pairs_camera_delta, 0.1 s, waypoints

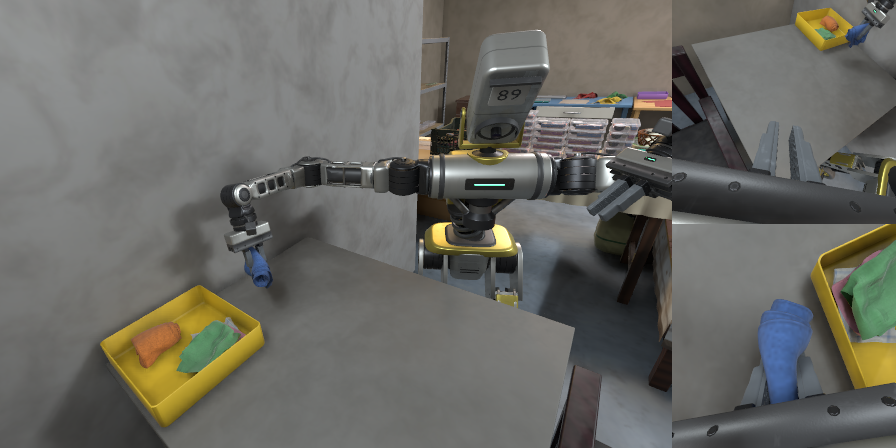R -211 123 893, 22 94 26, -76 33 -56, 22. L 482 -24 594, -70 68 21, -17 -44 88, 14. Base. Camera 637, -8 -89 -45

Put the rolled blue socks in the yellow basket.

R: position x=-20 y=-3 z=-6 rotation rx=-0.6 ry=+7.4 rz=+4.6 grip=-2 | L: position x=-1 y=+0 z=+0 rotation rx=+0.1 ry=+0.2 rz=-0.6 | base forward=+0 left=+0 turn_left=+0.0
